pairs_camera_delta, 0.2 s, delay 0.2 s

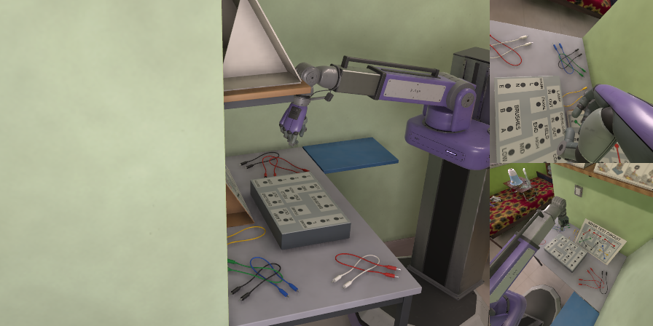R 180 -77 1857, 14 59 79, -51 73 -46, 6, tips 17 30 103, 18 66 105, 6 36 86, -8 31 78, -18 32 70. Base. Camera 1928, 0 -88 -47

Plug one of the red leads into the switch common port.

position x=+69 y=+77 z=-40 rotation rx=-7.0 ry=-2.2 rz=-0.9 grip=-1 thumb thumb_x=+0 thumb_y=+0 thumb_z=+1 index index_x=+0 index_y=-1 index_z=+0 middle middle_x=+0 middle_y=+0 middle_z=+1 ring ring_x=+0 ring_y=+0 ring_z=+0 little little_x=+0 little_y=+0 little_z=+1 | base forward=+0 left=+0 turn_left=+0.0
